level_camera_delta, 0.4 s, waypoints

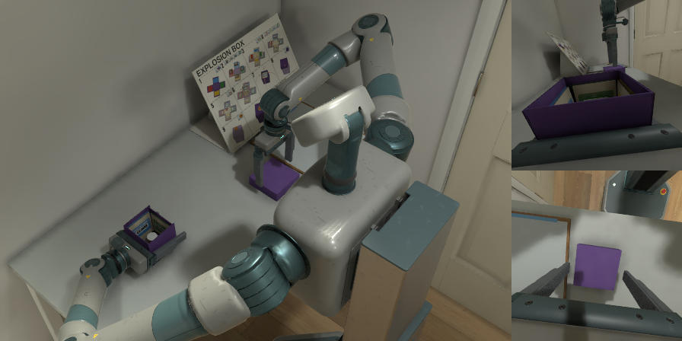R 53 1371 1292, 0 100 0, -66 0 -75, 128. L -255 1404 1097, 64 17 75, 76 0 -65, 101. Base. Camera 1431, 0 73 68, 100 0 0

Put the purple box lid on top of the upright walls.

R501538501500500500501 L500500500500500500494 B500500500
